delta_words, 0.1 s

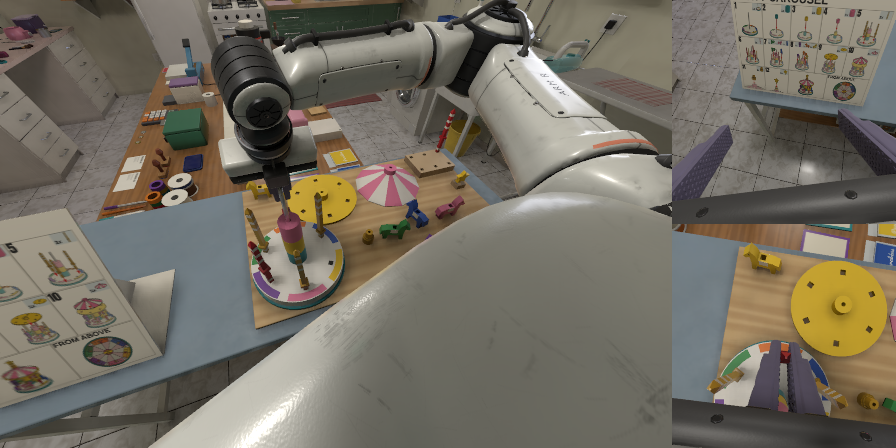R -113 326 339, -12 92 38, 95 0 31, 9. L -433 146 -200, -39 76 51, 80 0 60, 128. Base. Head -37 52. Camera 497, 0 78 62, 100 0 0

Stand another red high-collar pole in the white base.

R down 6 tipaway 0 close 9 L right 0 B500500500 E501500
